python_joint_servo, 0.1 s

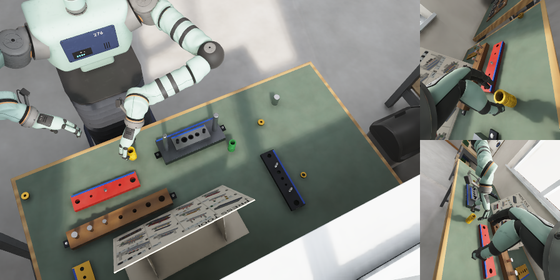R joints 82 101 -65 138 118 -44 14, 380 -182 201, 4 16 -99, 58 80 16, 69, tips 12 -2 104, 20 80 106, 6 81 105. L joints 89 45 -81 114 74 -65 73, 456 -17 76, 0 0 -100, -71 70 0, 46, tips 13 -10 105, 20 -69 105, 6 -69 106. Torso joints 235. Base. Camera 1042 -39 1229, -38 23 -89, 44 90 4
right.servo_j([1.438, 1.761, -1.136, 2.409, 2.059, -0.760, 0.253])
right.gripper.move(0.069)
right.move_thumb(0.012, -0.002, 0.104)
right.move_index(0.020, 0.080, 0.106)
right.move_middle(0.006, 0.081, 0.105)
left.servo_j([1.561, 0.778, -1.416, 1.993, 1.284, -1.139, 1.275])
left.gripper.move(0.046)
left.move_thumb(0.013, -0.010, 0.105)
left.move_index(0.020, -0.069, 0.105)
left.move_middle(0.006, -0.069, 0.106)
torso.move(0.235)
base.move(0.000, 0.000, 0.000)

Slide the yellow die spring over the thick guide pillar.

right.gripper.move(0.070)
right.move_index(0.020, 0.081, 0.106)
left.servo_j([1.536, 0.767, -1.424, 1.989, 1.248, -1.133, 1.282])
